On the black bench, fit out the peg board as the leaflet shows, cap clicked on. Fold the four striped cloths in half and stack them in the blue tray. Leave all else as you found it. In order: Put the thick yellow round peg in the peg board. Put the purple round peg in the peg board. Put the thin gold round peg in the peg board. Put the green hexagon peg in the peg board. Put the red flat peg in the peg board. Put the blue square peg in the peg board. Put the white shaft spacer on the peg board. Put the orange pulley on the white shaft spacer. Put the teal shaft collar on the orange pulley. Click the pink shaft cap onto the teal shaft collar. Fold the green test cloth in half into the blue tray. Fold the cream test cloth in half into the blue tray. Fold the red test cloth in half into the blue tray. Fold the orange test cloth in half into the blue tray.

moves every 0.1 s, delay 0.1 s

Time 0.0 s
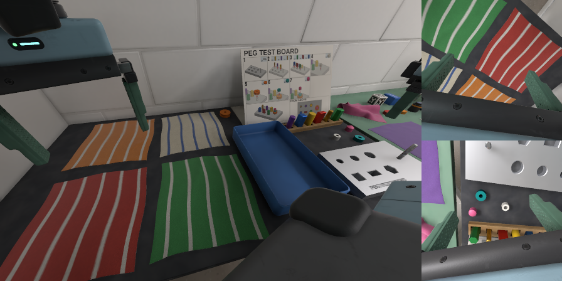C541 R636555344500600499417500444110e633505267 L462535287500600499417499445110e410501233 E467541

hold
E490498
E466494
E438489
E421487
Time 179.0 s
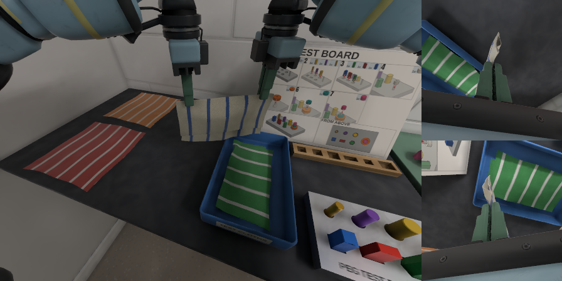C543 R533545336501600501525500403003e584514281 L490545324499600500474500597002e422509293 E506543

R510501497500482500500 L520500472500482500500
R509500496501483500500 L521500472499483500500
R507500496501483500500 L521500472499483500500
R506500496500483500500 L521500472500483500500e513488495
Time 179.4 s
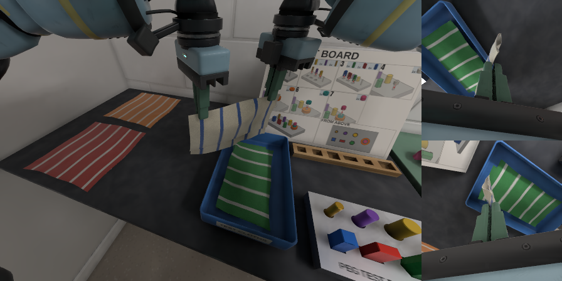C543 R538545334501600502549501413003e588514280 L498546312499600499450500587002e426506292 E506543

R506501495500483500500 L522500473500483500500e515488495
R506500494500483500500e509496495 L523500474499483499500e516489495
R505500494500483500500e509493493 L524500475499483499500
R504500493500483500500e508496495 L524500475500482500500
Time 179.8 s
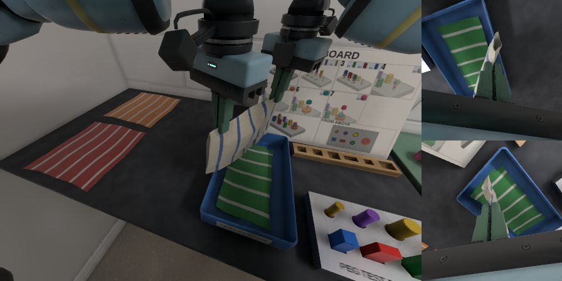C543 R540545332500600501570501429003e592513278 L508545300499600499430500571002e433500289 E506543

R503500492500483500500e508499496 L525500475500482500500e522493496
R503500492500483500500e508501497 L525501477500483500500e523501500
R503501493500485500500e508502497 L523502480500485500500e522502500
R504503494500487500500 L521502483500487500500
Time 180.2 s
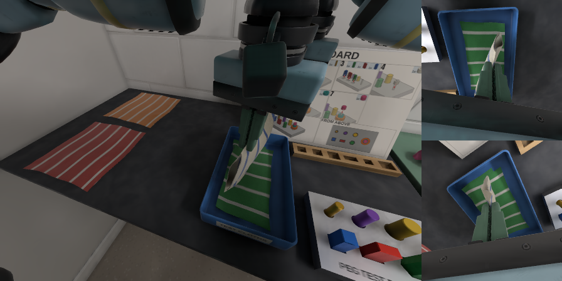C543 R541545329500600502586501448003e595514276 L518546290499600499414500551002e443499289 E506543

R505504494500490500500 L520503487500490499500
R507506495500492500500 L519506490500492499500e517505500
R509509496500494500500 L518509492499494500500e518512504
R512511496500495500500 L518511493499495500500e519511503
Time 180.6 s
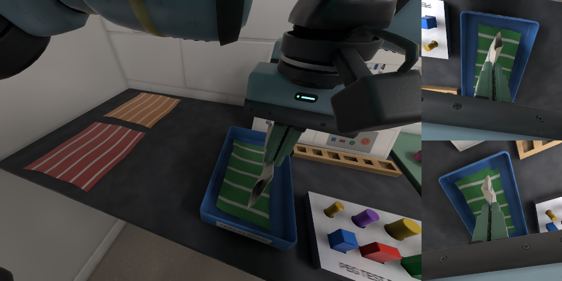C543 R544547327500600502592501461003e599516275 L527548284500600499407500538002e451501288 E506543

R512512496500496500500 L519512494500496500500
R512512496500496500500 L518512494501496500500
R509508497500497500500 L514509496500497499500
R506505499500498500500 L509506498500498499500
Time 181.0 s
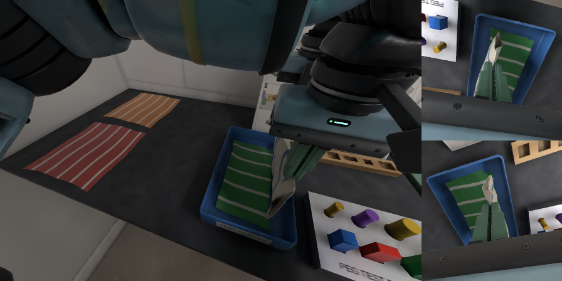C543 R549552325500600502594501467003e605519273 L535553282499600499405500532002e458503288 E506543

R502503500 L504503499
hold
hold
hold
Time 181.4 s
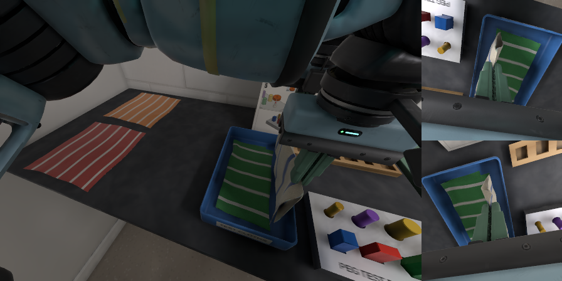C543 R550553325500600501595501468003e605519273 L536554281500600499405500531002e459504288 E506543

hold
hold
hold
hold
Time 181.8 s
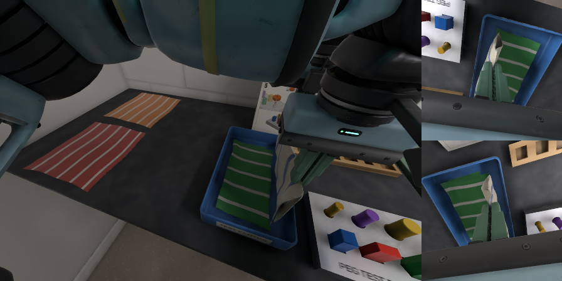C543 R550553325500600501595501468003e605519273 L536554281500600499405500531002e459504288 E506543

hold
hold
R502502499 L501502499
R503505499500499500500 L503505499
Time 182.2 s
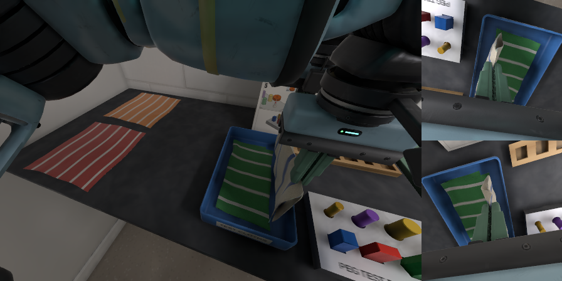C543 R550553325500600501595501468003e606520273 L536554281500600499405500531002e459504288 E506543

R503509499 L503508499500499501500
R502510499 L502509500
R499509500 L498510500
R495508501 L495509501
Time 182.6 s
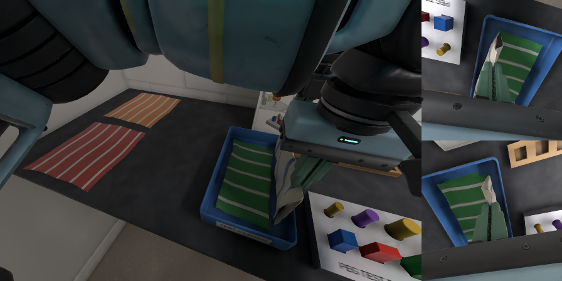C543 R551557324500600501595501469003e607522273 L537557281499600499405499530002e460505288 E506543

R492508502 L493508502
R492507503 L492506503
R492506504 L491506503
R491505503 L491505503
